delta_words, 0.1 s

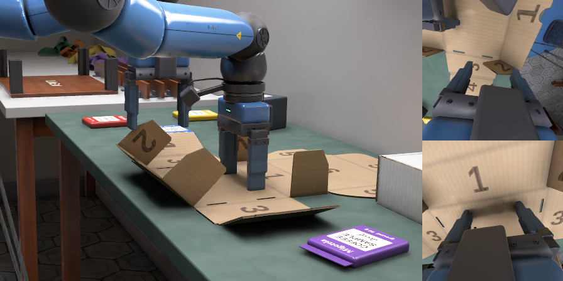R 55 285 1085, 1 100 0, 39 0 -92, 94. L -87 211 1157, -1 100 0, -92 -1 -39, 81. Base. Camera 300, 0 21 98, 100 -2 0

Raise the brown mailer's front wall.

R left 4 down 15 near 2 tipleft 1 L right 26 down 1 away 13 tipright 1 close 1 B500500500
